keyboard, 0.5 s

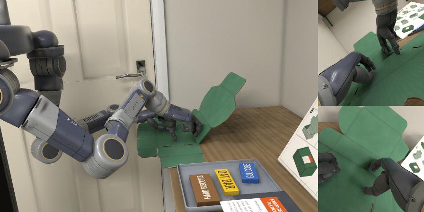R 69 401 1027, 14 98 16, 98 -16 11, 59, tips 15 9 125, 25 83 125, 6 84 125, -10 40 66, -21 39 60. L 20 413 1134, 72 68 -11, -67 73 11, 0, tips 16 -44 120, 24 -60 126, 6 -59 125, -10 -40 66, -21 -39 60. Base. Camera 1247, -2 27 96, 100 6 0

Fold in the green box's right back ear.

R> a16 r14 s19 k2 index 0 2 0 L> z45
